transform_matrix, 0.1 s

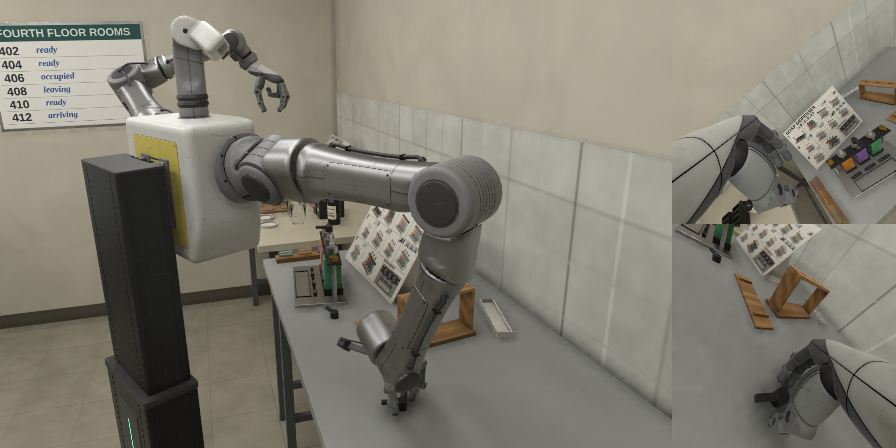R 245 -419 869, 0 0 -100, 97 25 0, 44, tips 14 21 134, 26 80 135, 7 81 135, -11 43 71. L 532 416 1406, 0 0 -100, -82 57 0, 33, tips 14 -26 134, 25 -75 136, 7 -75 135, -11 -44 71. Base. Camera -466 -1059 1550, 62 73 -30, 75 -66 -3
right matrix: -0.247 0.969 -0.003 0.245 0.969 0.247 -0.002 -0.419 -0.001 -0.004 -1.000 0.869; gripper: 0.044; thumb: 0.014 0.021 0.134; index: 0.026 0.080 0.135; middle: 0.007 0.081 0.135; ring: -0.011 0.043 0.071
left matrix: -0.574 -0.819 -0.004 0.532 -0.819 0.574 -0.002 0.416 0.004 0.002 -1.000 1.406; gripper: 0.033; thumb: 0.014 -0.026 0.134; index: 0.025 -0.075 0.136; middle: 0.007 -0.075 0.135; ring: -0.011 -0.044 0.071
base: 0.000 0.000 0.000

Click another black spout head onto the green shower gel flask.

right matrix: -0.246 0.969 -0.003 0.245 0.969 0.246 -0.004 -0.419 -0.003 -0.004 -1.000 0.868; gripper: 0.037; thumb: 0.014 0.023 0.134; index: 0.026 0.075 0.135; middle: 0.007 0.077 0.135; ring: -0.011 0.044 0.070
left matrix: -0.573 -0.819 -0.004 0.532 -0.819 0.573 -0.003 0.416 0.005 0.001 -1.000 1.406; thumb: 0.015 -0.025 0.134; index: 0.025 -0.076 0.135; middle: 0.007 -0.076 0.135; ring: -0.011 -0.043 0.071
